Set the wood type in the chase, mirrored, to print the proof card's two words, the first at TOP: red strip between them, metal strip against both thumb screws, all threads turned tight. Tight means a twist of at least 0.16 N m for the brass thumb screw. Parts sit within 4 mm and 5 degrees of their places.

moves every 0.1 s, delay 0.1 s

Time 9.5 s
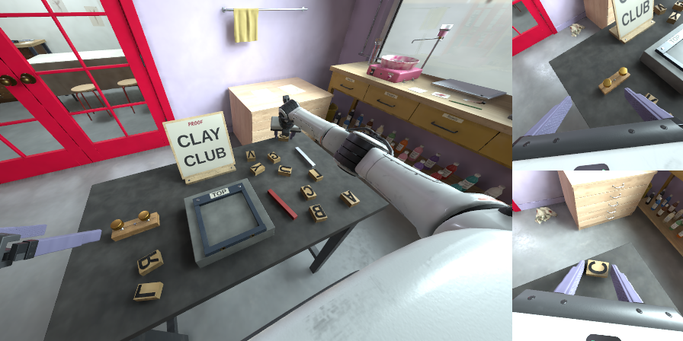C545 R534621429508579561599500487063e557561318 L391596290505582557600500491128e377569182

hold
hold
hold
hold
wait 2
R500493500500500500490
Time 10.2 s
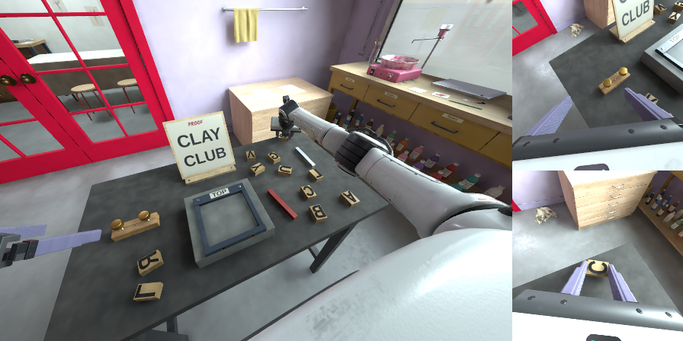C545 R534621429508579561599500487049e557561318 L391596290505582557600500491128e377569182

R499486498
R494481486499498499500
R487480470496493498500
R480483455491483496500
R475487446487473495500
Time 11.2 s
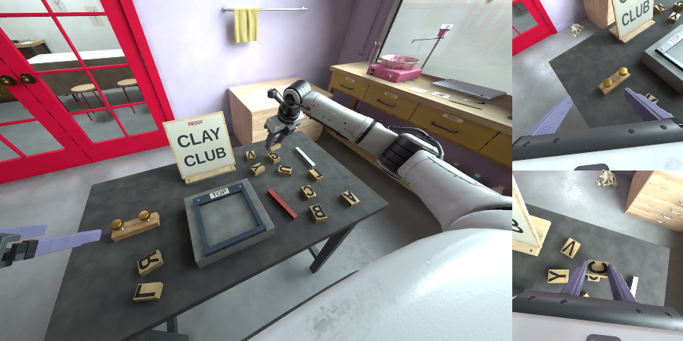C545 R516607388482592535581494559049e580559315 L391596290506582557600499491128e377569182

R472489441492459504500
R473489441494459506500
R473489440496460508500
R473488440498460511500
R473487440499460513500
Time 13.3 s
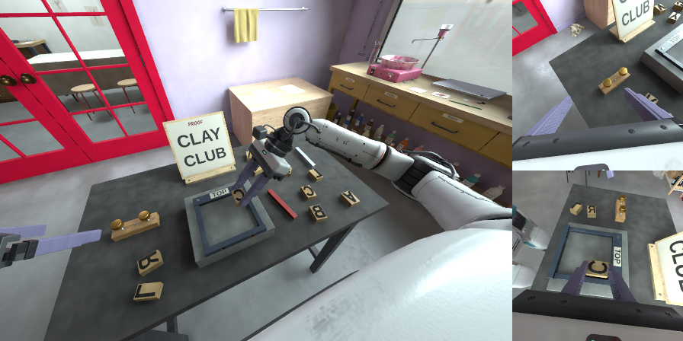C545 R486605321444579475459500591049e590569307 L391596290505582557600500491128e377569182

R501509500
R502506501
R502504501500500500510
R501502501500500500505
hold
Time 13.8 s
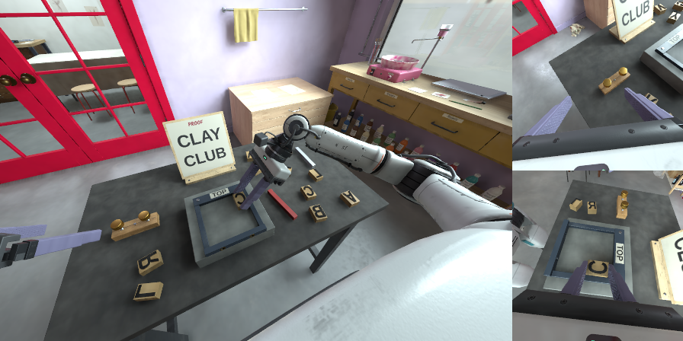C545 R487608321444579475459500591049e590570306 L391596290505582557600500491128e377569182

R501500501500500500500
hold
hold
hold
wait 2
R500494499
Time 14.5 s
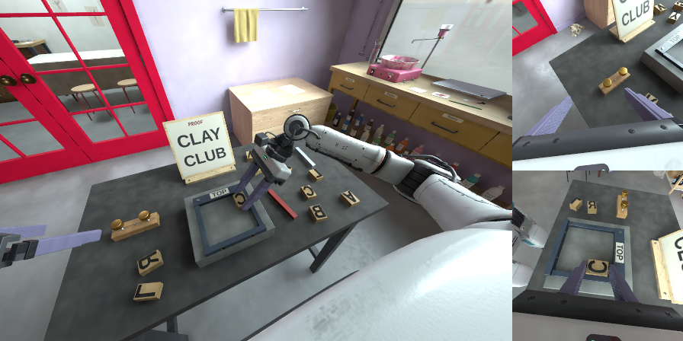C545 R487609322444579475459500591054e591570306 L391596290505582557600500491128e377569182

R501487500
R508479505
R518476510500500499510
R533484519501500498500
R545495526501500497500
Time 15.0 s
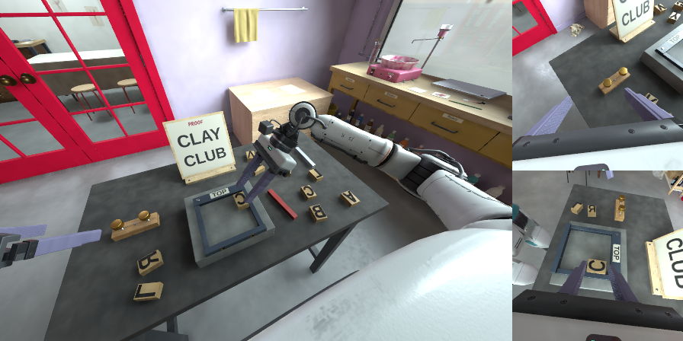C545 R491600324444579475459500591054e592566307 L391596290505582557600500491128e377569182

R551503529501499497500
R552507529502499497500
R552509529502500496500
R552510529502500495500
R552510529502499495500
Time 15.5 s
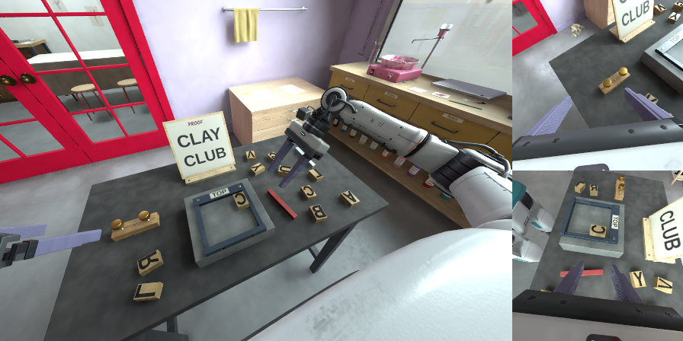C545 R518601339449583477458500591064e603560302 L391596290505582557600500491128e377569182

R552510530502499496500
R551509530502500496500
R550510529502500495500
R545510525
R536509520501500498500
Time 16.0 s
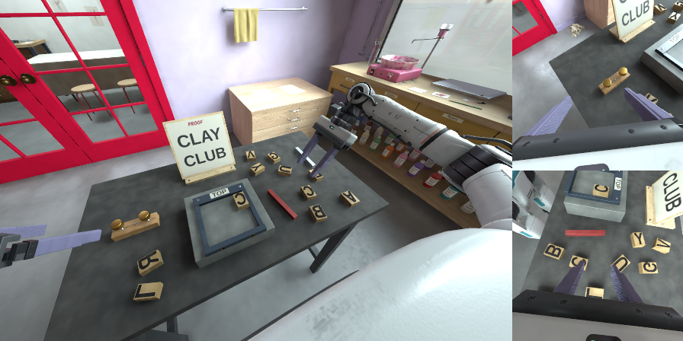C545 R546607355455587479457500590064e606557301 L391596290505582557600500491128e377569182

R523509513501500498500
R511508507
R504504503
hold
hold
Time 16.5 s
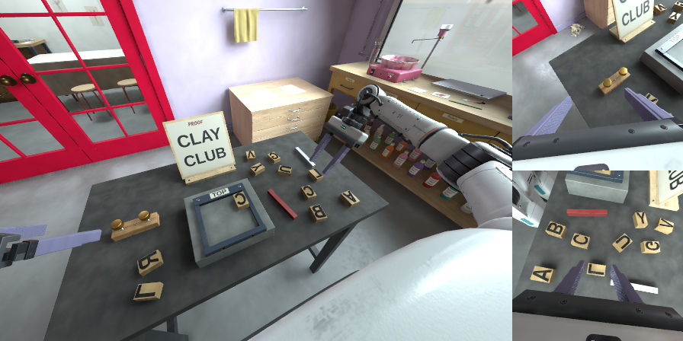C545 R557610361457588480457500590064e604557302 L391596290505582557600500491128e377569182

hold
hold
R499506500
R499513499
R499520499
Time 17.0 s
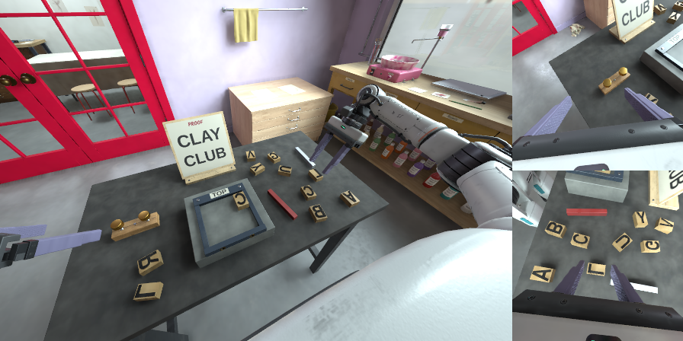C545 R557611362458588480457500590064e604557302 L391596290505582557600500491128e377569182

R499522499
R500519500
R500512500
R500506500
hold
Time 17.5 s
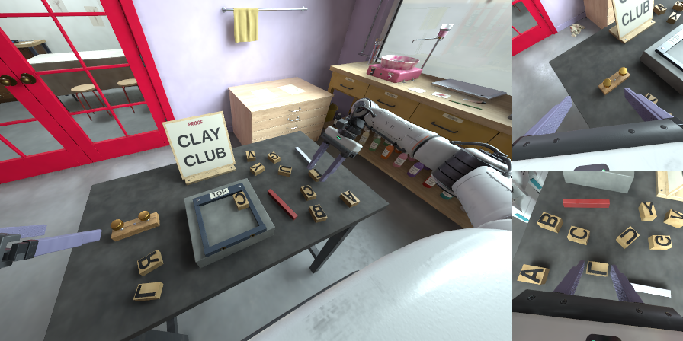C545 R557621361458588480457500590064e603560302 L391596290505582557600500491128e377569182

hold
R500500500500500500478
hold
hold
hold
hold
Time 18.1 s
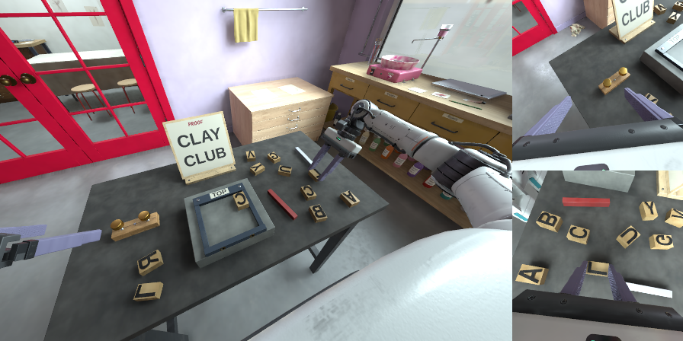C545 R557621361458588480457500590049e603560302 L391596290505582557600500491128e377569182

hold
R500494500
R498488499500500500490
R489482494
R478479488
R465480481
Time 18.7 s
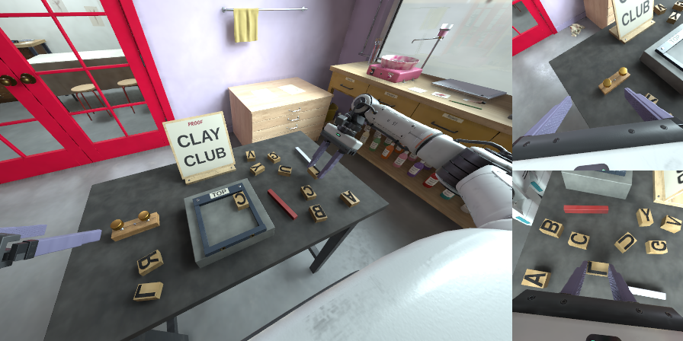C545 R554616359458588480457500590049e604559301 L391596290505582557600500491128e377569182

R456482476
R451485473
R450486472
R450487472
R450487473
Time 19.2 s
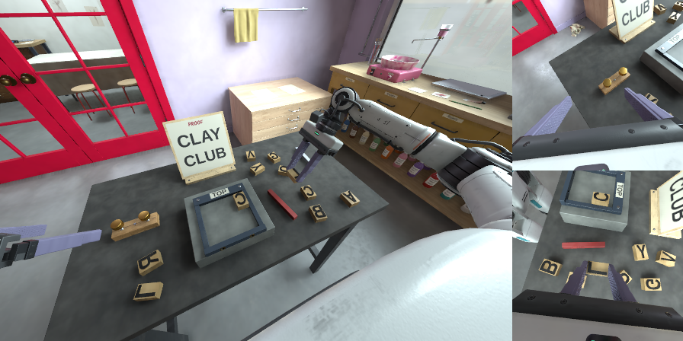C545 R529607346458589481457500591049e605559301 L391596290505582557600500491128e377569182

R450487473
R451487473
R451487472500501501500
R450487473
R450488473
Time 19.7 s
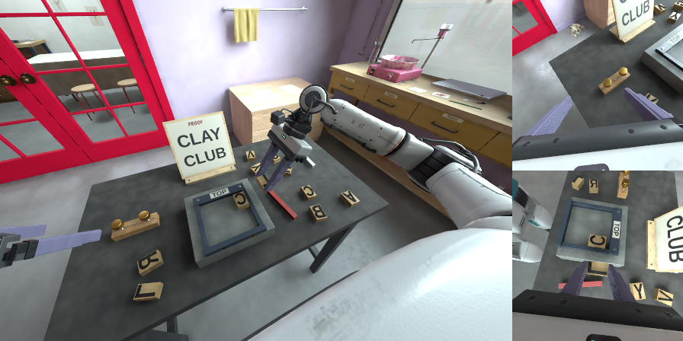C545 R502600331457588481458499591049e594562307 L391596290505582557600500491128e377569182

R452490473
R458496476
R467502482
R482508490
R494510497
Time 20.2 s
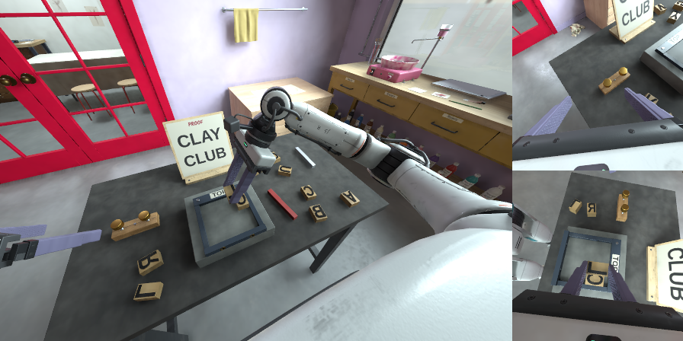C545 R480597318457588481458500591049e577565314 L391596290505582557600500491128e377569182

R500507500
R501503501
hold
hold
hold
R500506500
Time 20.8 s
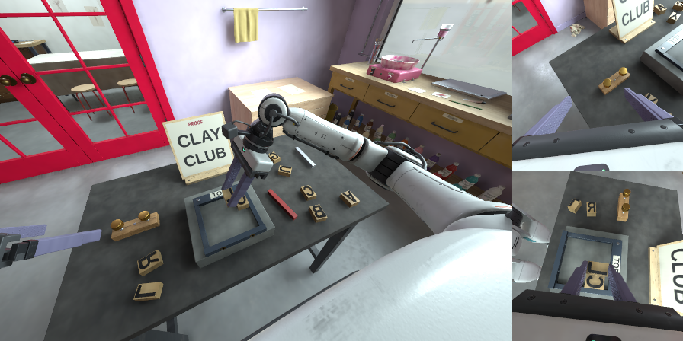C545 R479600318457588481458499591049e576567313 L391596290505582557600500491128e377569182

R500512500499500499500
R500515500
R500514500500500500500
R501513500
R501509500
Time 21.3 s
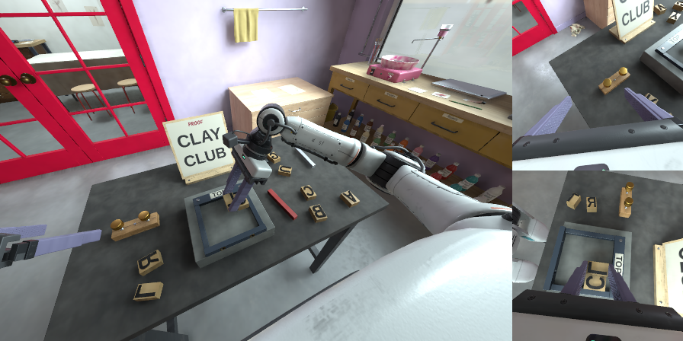C545 R479606318458588480458501591049e577569312 L391596290505582557600500491128e377569182

R502506501
R502504501500500500510
R502502501500500499505
hold
hold
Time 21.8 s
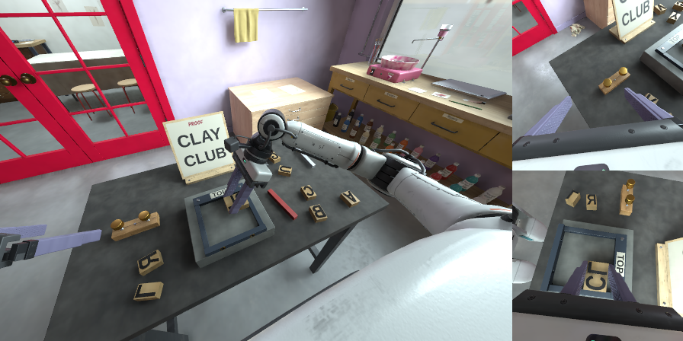C545 R479609318457588480459501591049e578570311 L391597290505582557600500491128e377569182

hold
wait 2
R500500500
hold
hold
R500494500
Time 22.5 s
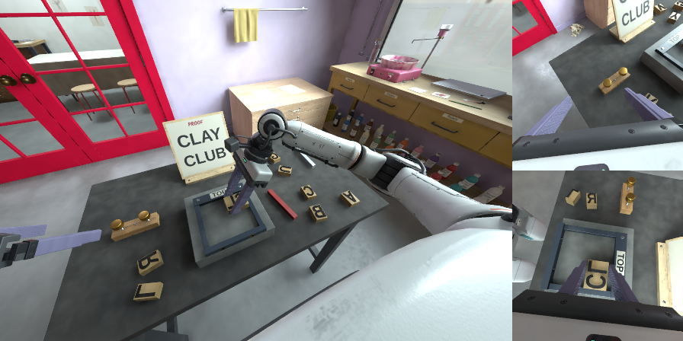C545 R480609318458588480458501591054e578570311 L391596290505582557600500491128e377569182

R502486500
R510479501501500500500
R523477503501500498510
R541483506503500493500
R556495509505501488500
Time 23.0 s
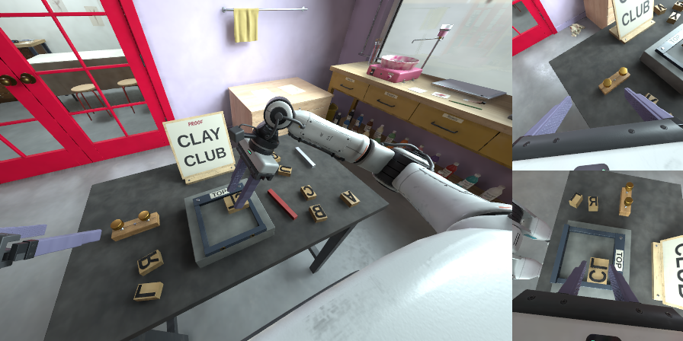C545 R485601319459589481459500591054e581566312 L391596290505582557600500491128e377569182

R563503510506501485500
R565507510506500484500
R565509510506500483500
R565509509507501483500
R565509509507501483500
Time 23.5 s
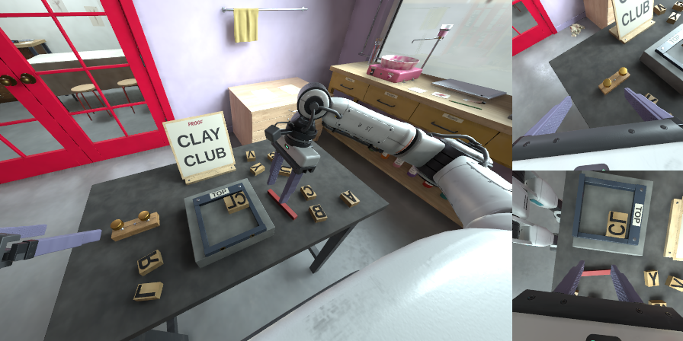C545 R518602324483598492460500592064e597557307 L391596290506582557600499491128e377569182

R566508510507500483500
R565507511507500483500
R564507510507501483500
R564507509507501483500
R563507509506501485500
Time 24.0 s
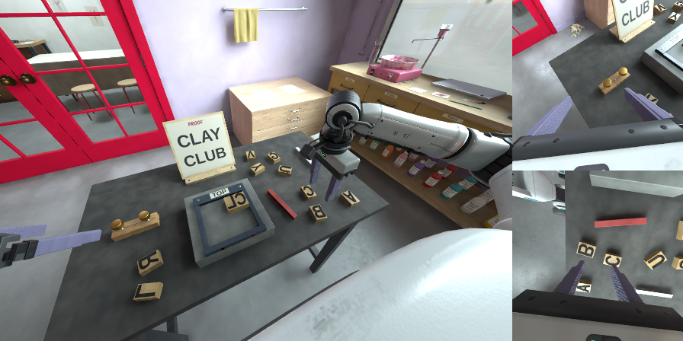C545 R554606330514599506461500592064e612549296 L391596290506582557600499491128e377569182

R555507508504500489500
R545506507503500493500
R529507504
R515507502
R506504501
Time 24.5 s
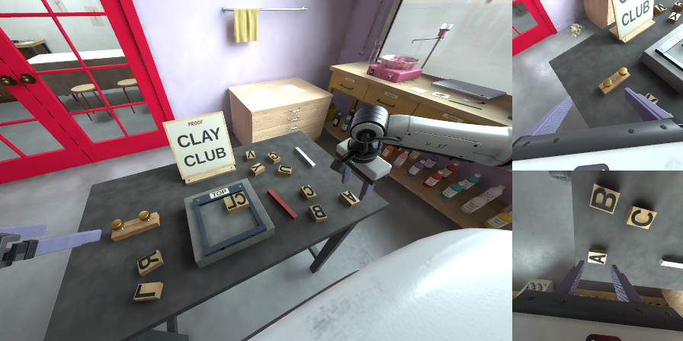C545 R580610334531594513462500592064e622541285 L391596290505582557600500491128e377569182

hold
hold
R499500500
hold
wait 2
R499506500
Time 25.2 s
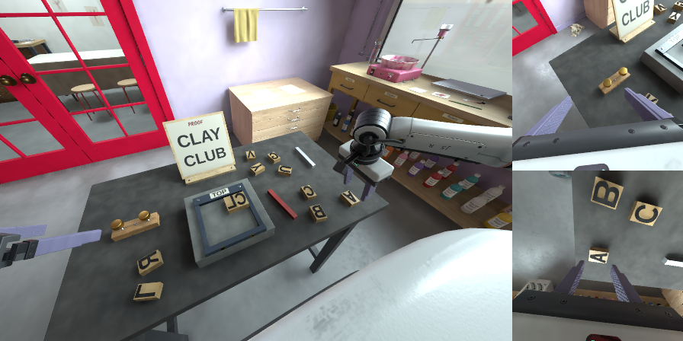C545 R582611334531594513462500592064e623540284 L391596290505582557600500491128e377569182

R498512499
R498519499500500499500
R499522499
R499518499
R500512500
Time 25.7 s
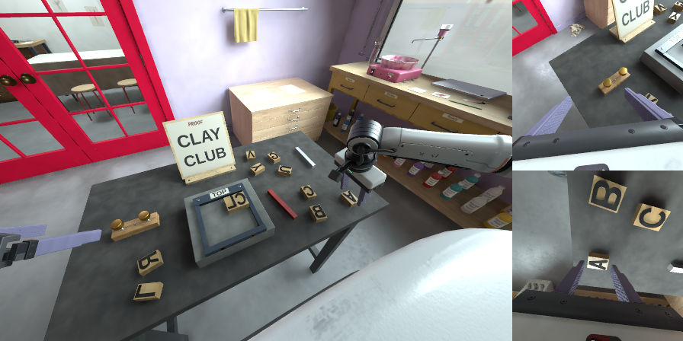C545 R581618333532594513462500592064e622543285 L391596290505582557600500491128e377569182

R500506500
hold
hold
R500500500500500500478
hold
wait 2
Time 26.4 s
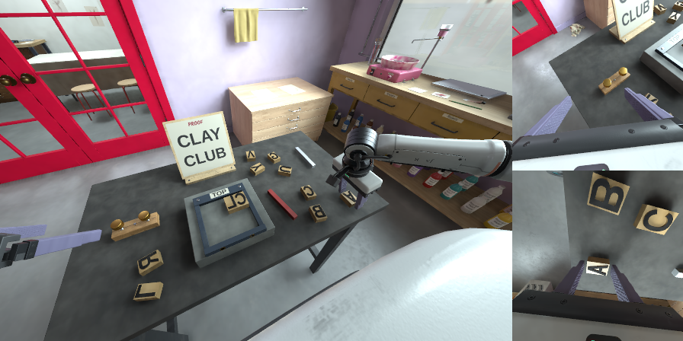C545 R581622333532594513462500592064e622543285 L391596290505582557600500491128e377569182

hold
hold
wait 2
R500494500500500500490
R498486500
R490476499501503502500
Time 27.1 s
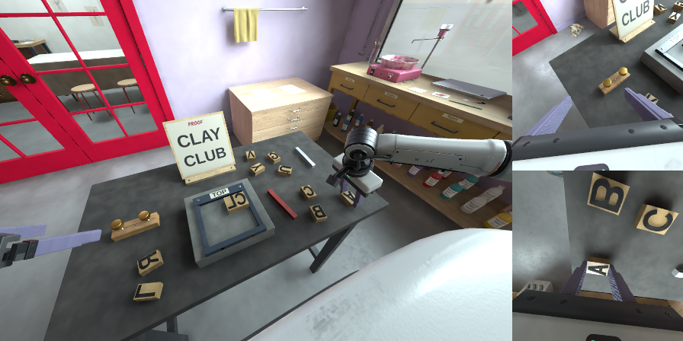C545 R581621333532594513462500592049e622543285 L391596290505582557600500491128e377569182

R479471496502509503500
R466475494504520506500
R457482493506531510500
R456488493506536512500
R457492493505537511500e482511520
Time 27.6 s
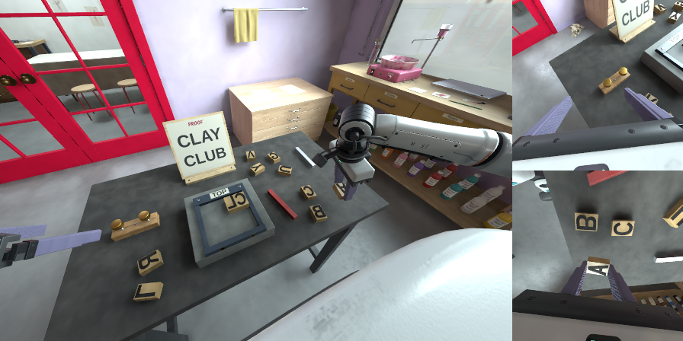C545 R567608331526596511490492599049e617547291 L391596290505582557600500491128e377569182

R458494493504538511500
R458494493503538511500
R458495492502538510500e480507517
R458495493501539509500e480503517
R458494493499539509500e480500516
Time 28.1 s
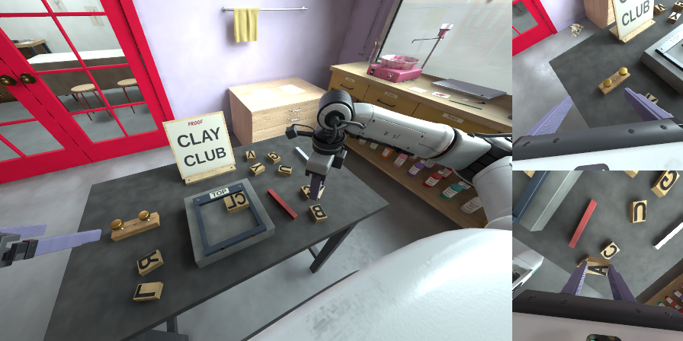C545 R544604327512599504559490580049e606552302 L391596290505582557600500491128e377569182

R458494493498539509500e482500514
R458495493497539509500
R459495493496539508500
R458494493495539507500
R458494493494539506500
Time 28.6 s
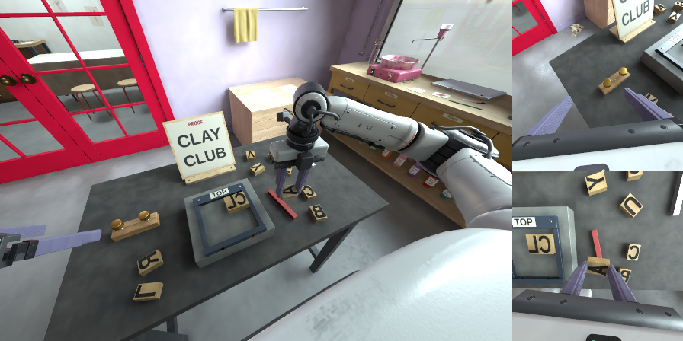C545 R521601323496600497598505520049e594554310 L391596290505582557600500491128e377569182

R458494493493539506500
R458493493491538506500
R458493493490538505500
R458494493489538504500
R456495493488538504500
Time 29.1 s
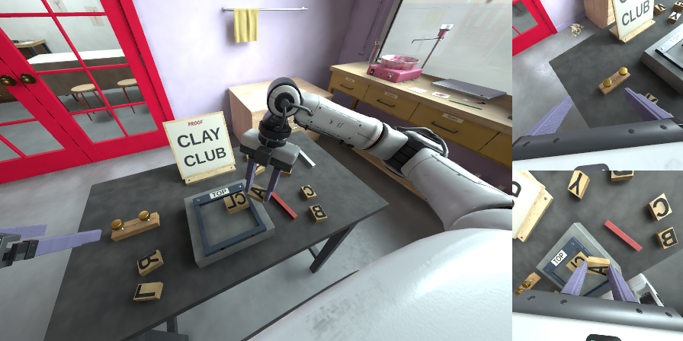C545 R498598319481598490585511448049e580558315 L391596290505582557600500491128e377569182

R454496492488536504500
R456499492490527502500
R460503494493517501500
R476509496497508501500
R492512499
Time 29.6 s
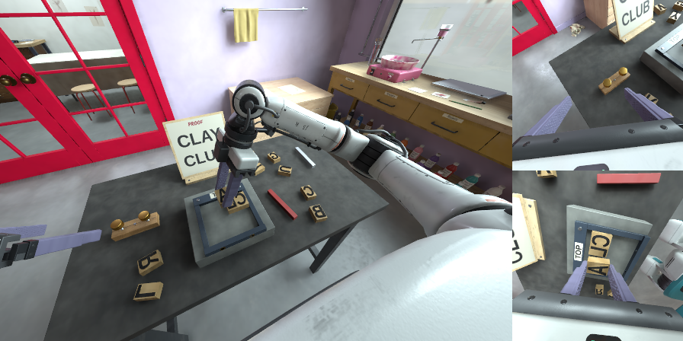C545 R474597315470594485544500410049e563562318 L391596290505582557600500491128e377569182

R500508500
R501503501500500501500
hold
hold
hold
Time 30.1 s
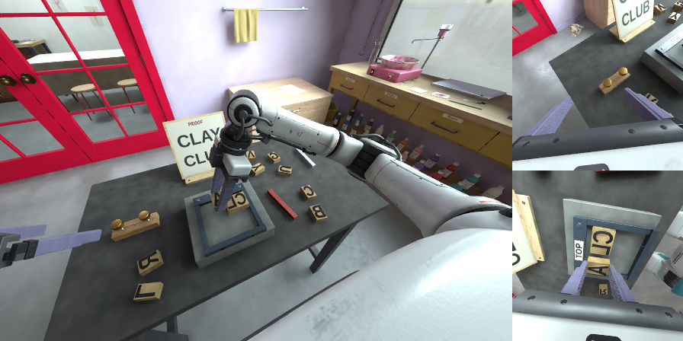C545 R472600315468594485542500409049e563564317 L391596290505582557600500491128e377569182

R499506499
R499512498
R499515498
R500514500
R501512501
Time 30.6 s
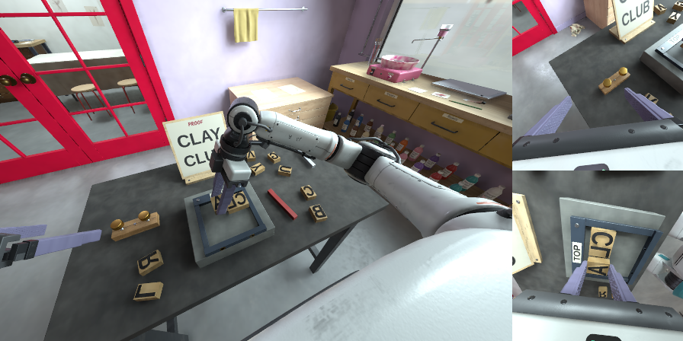C545 R472605314468594485542500409049e564566316 L391596290505582557600500491128e377569182

R502509501
R502505501
R503504501500500500510
R503503501500500499505
hold
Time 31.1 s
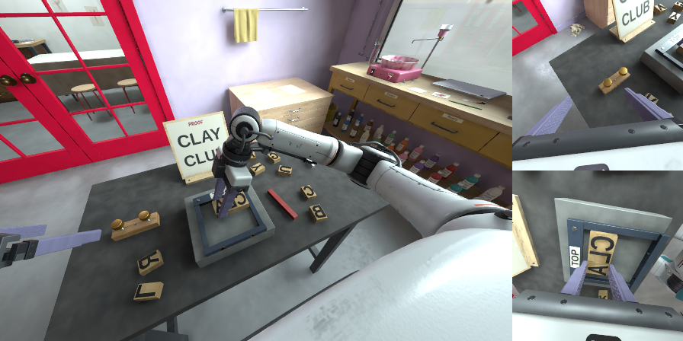C545 R472609315468593485542500409049e565568315 L391597290505582557600500491128e377569182

hold
hold
hold
hold
hold
hold
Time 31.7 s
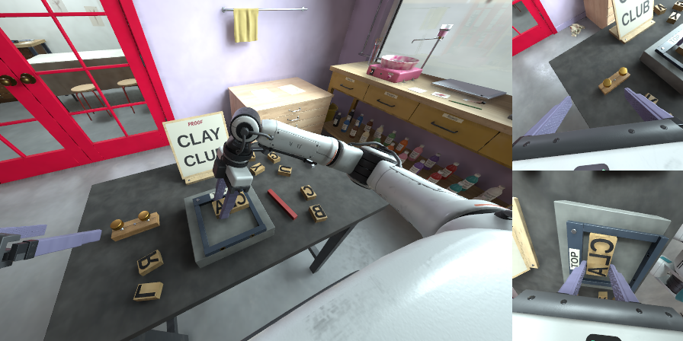C545 R473609315469594485542500409054e565568315 L391596290505582557600500491128e377569182

R500494500
R500486501
R502475504502497501500
R505468510506492501510
R510475521512482502500
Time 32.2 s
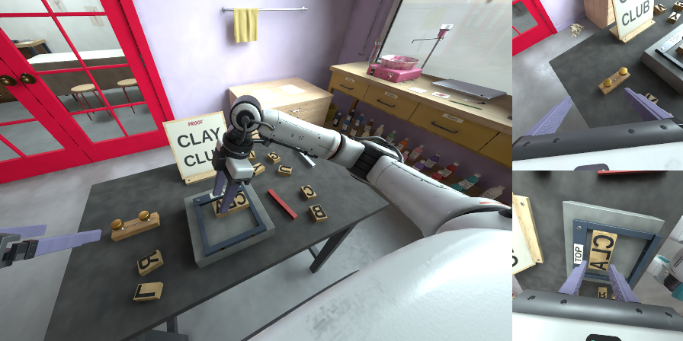C545 R473601316468594487545502411054e565565316 L391596290505582557600500491128e377569182

R514486531518473503500
R517496536520469502500
R517502536521468501500
R516507535522468499500
R516509534522468498500
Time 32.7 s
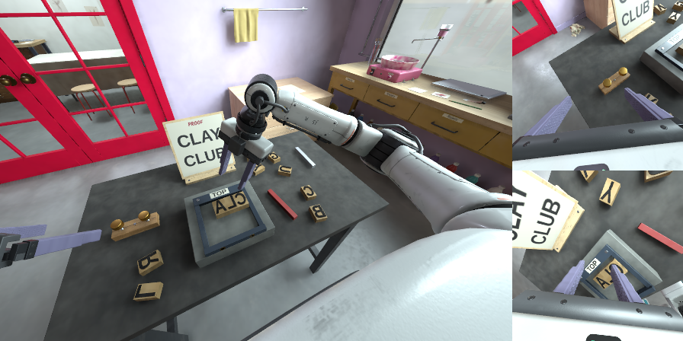C545 R481597334468595503582529451064e571558317 L391596290505582557600500491128e377569182

R516510533521468496500
R516511533521468495500
R515510534521469494500
R516510534521469492500
R516511534521469491500
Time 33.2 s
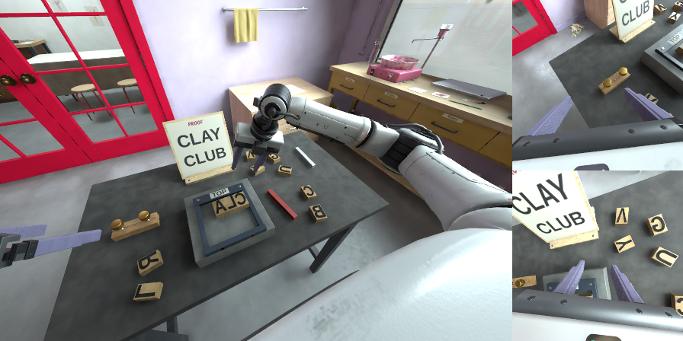C545 R489602350469593520595529511064e580557316 L391596290505582557600500491128e377569182

R516511533521470490500
R516511533517476491500
R516512532512482493500
R511511523507490496500
R506509512
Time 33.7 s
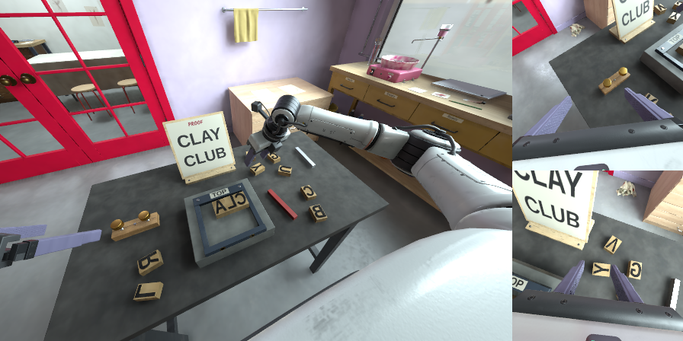C545 R499609370471589536578501562064e586556314 L391596290505582557600500491128e377569182

R502505504
hold
hold
hold
hold
R500505499
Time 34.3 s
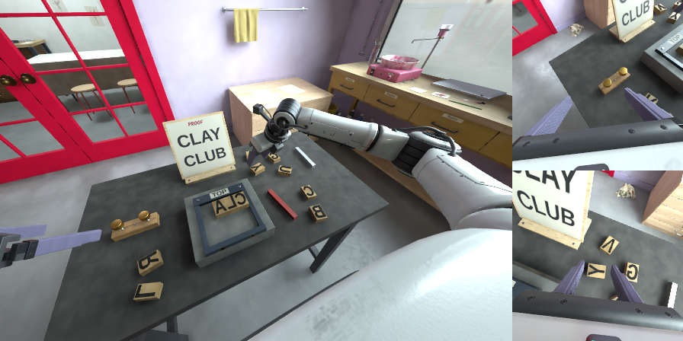C545 R499610372471588536578500563064e586557313 L391596290505582557600500491128e377569182

R501512499
R501519499
R501522499
R500519499
R500512500
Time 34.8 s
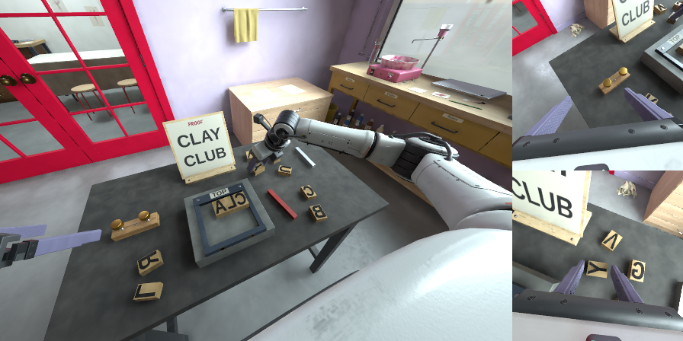C545 R500619371471588536578500563064e586560312 L391596290505582557600500491128e377569182

R500506500
hold
hold
R500500500500501500478
hold
hold
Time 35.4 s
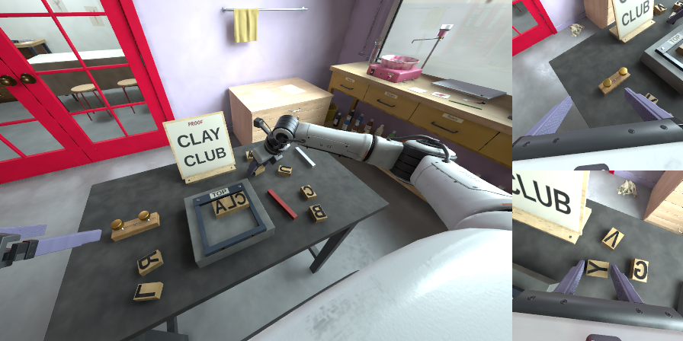C545 R500621371471588537578500563064e586561312 L391596290505582557600500491128e377569182

hold
hold
hold
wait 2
R500494500500500500490
R500487499
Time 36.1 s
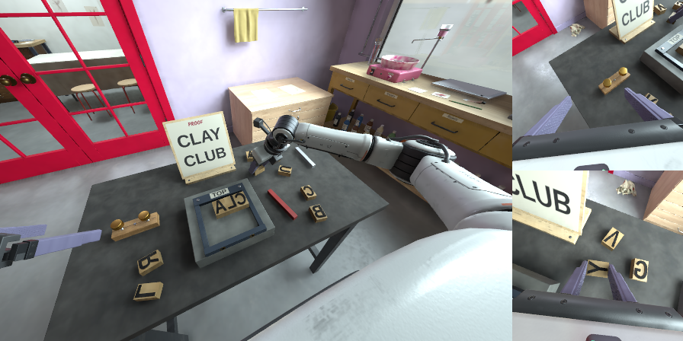C545 R500621371471588537578500562049e586561312 L391596290505582557600500491128e377569182

R498476497499503500500e500488504
R495468492497507500500
R490466482494518499500
R484470472491529498500
R480477466491535497500
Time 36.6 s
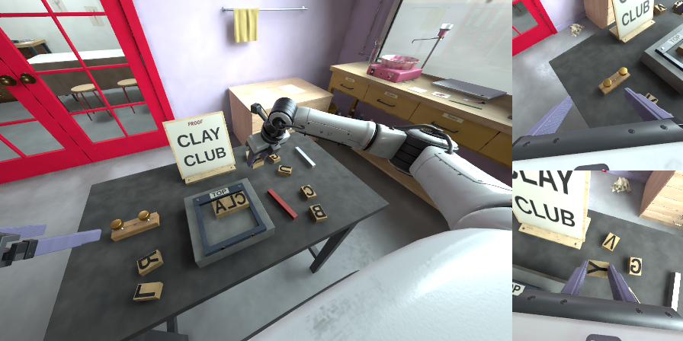C545 R498608367476590536586502551049e583556315 L391596290505582557600500491128e377569182

R478484463492537497500
R477489461494537497500e447494509
R477492460496537497500e448482507
R477494460498538496500e448471504
R478494460500538496500e448464500
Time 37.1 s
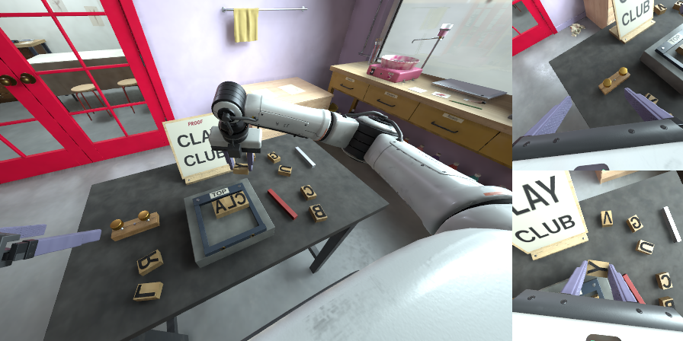C545 R486599347504595531599501485049e556551321 L391596290505582557600500491128e377569182

R478494460502537496500e447463494 Le500500500
R477494460504537496500e445465487 Le500499500
R476494459506537495500e444467480
R477496460507535495500e445470474
R478500464506526496500e455477473
